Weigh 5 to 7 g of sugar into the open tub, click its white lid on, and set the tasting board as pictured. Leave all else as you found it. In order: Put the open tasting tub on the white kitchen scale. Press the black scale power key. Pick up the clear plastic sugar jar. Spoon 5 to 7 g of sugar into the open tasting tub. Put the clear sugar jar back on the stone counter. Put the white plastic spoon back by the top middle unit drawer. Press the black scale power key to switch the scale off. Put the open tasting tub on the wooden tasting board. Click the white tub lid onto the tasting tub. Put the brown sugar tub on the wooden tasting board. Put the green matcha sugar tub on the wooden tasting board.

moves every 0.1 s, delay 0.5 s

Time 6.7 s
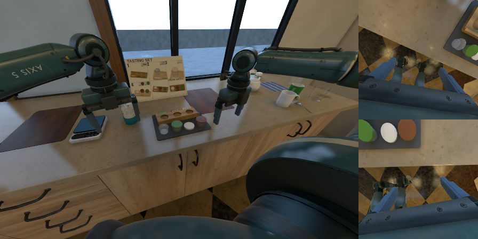C538 R546574350500600500588500548110e607519306 L448565330500600500587500549110e403522272

hold
B501501499
B503505498
B507510496
B510515494
B513519491
B516523489
B519526488
B521529487
B523532486
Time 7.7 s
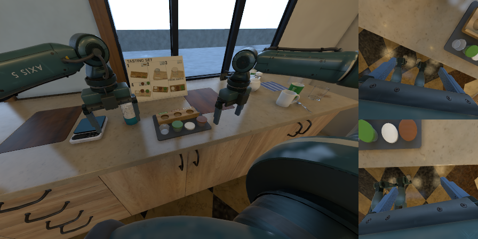C538 R546574350500600500588500548110e607519307 L448565330500600500587500549110e403522272

B524534484
B525535484
B526536483
B526536483
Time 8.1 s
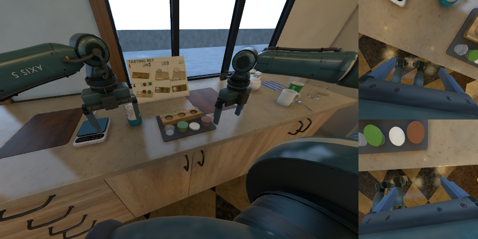C538 R546574350500600500588500548110e607519306 L448565330500600500587500549110e403522272

B525536484
B524535485
B523533485
B522530486
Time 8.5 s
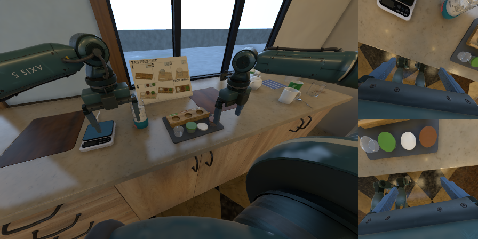C538 R546574350500600500588500548110e605519306 L448565330500600500587500549110e401522273

B520527487
B517524489
B514520491
B511516493
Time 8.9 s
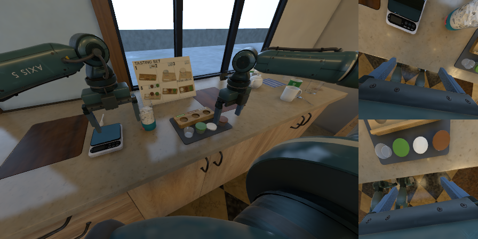C538 R546574350500600500588500548110e606519306 L448565330500600500587500549110e401522273

B508511495
B505506497
hold
hold
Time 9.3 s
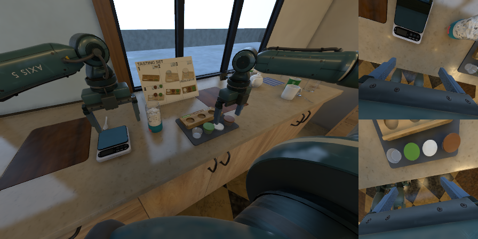C538 R546574350500600500588500548110e607519306 L448565330500600500587500549110e402522272

hold
hold
hold
hold
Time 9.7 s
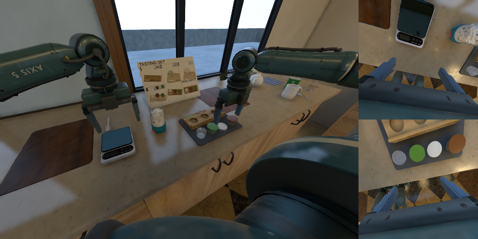C538 R546574350500600500588500548110e608518306 L448565330500600500587500549110e403522272

hold
R501501501501499501500
R502502502501498502500e505508497
R502503502501497503500e506509496
R500504502502495504500e507514496
R499505503503494505500e507517496
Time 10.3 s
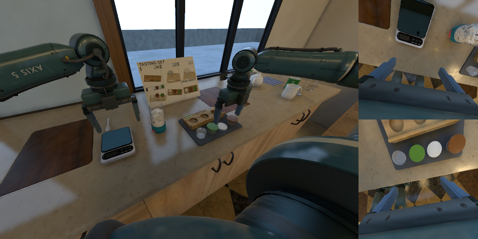C538 R546574350500600500588500548110e607518306 L448565330500600500587500549110e403522272

R497506504504493506500e506520497
R493507504504491506500e505522499
R488507503504489506500e503525502
R484506504505488506500e500526505
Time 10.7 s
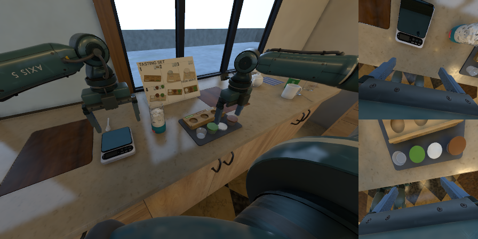C538 R547575351497600501586502550110e609522305 L448565330500600500587500549110e403522272

R480505505506487506500
R476504504507485506500e495524510
R472501504507484505500e492520512 Le500500500
R470499503508484504500e490517514
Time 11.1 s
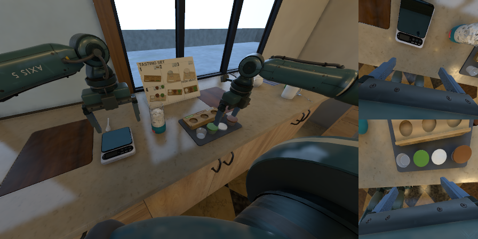C538 R545577352488599506580506560110e612530304 L448565330500600500587500549110e403522272

R466497503509483504500e488515516
R468496502508484503500e487511516
R472494501508486502500e488508514
R476494500507487502500e487505513
